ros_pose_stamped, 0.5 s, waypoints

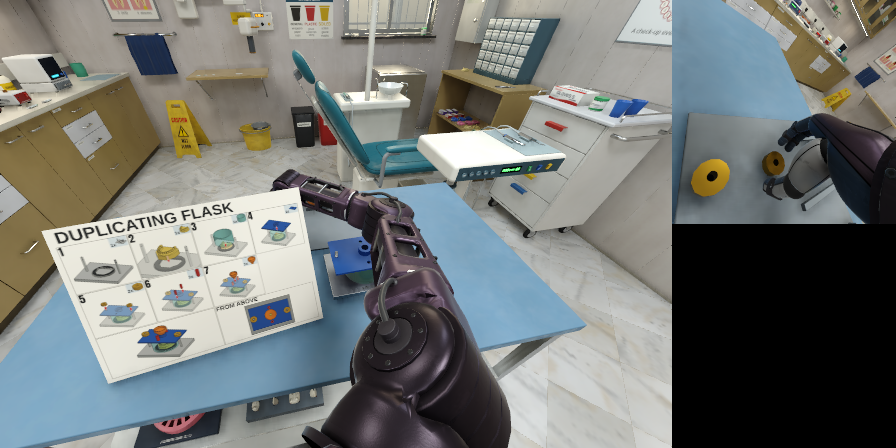R 564 -427 33, 0 0 -100, 100 -3 0, 44, tips 12 11 104, 20 68 105, 6 68 105, -8 34 55, -18 33 50. Base. Head -57 41. Camera 97 -74 530, 41 -63 -66, -84 -54 0
pose: {position: {x: 0.5643, y: -0.4272, z: 0.0335}, orientation: {x: -0.717, y: -0.698, z: -0.001, w: 0.002}}
gripper: {position: 0.0444}
thumb: {thumb_x: 0.0123, thumb_y: 0.0107, thumb_z: 0.1043}
index: {index_x: 0.0200, index_y: 0.0678, index_z: 0.1052}
middle: {middle_x: 0.0057, middle_y: 0.0677, middle_z: 0.1052}
ring: {ring_x: -0.0082, ring_y: 0.0340, ring_z: 0.0553}
little: {little_x: -0.0178, little_y: 0.0332, little_z: 0.0503}
base: {forward: 0.0000, left: 0.0000, turn_left: 0.000}
head: {pan: -0.999, tilt: 0.720}

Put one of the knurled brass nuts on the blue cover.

pose: {position: {x: 0.5644, y: -0.4272, z: 0.0226}, orientation: {x: -0.717, y: -0.697, z: -0.001, w: 0.001}}
gripper: {position: 0.0281}
thumb: {thumb_x: 0.0123, thumb_y: 0.0183, thumb_z: 0.1044}
index: {index_x: 0.0200, index_y: 0.0580, index_z: 0.1053}
middle: {middle_x: 0.0057, middle_y: 0.0579, middle_z: 0.1052}
little: {little_x: -0.0177, little_y: 0.0332, little_z: 0.0505}
base: {forward: 0.0001, left: 0.0001, turn_left: 0.000}
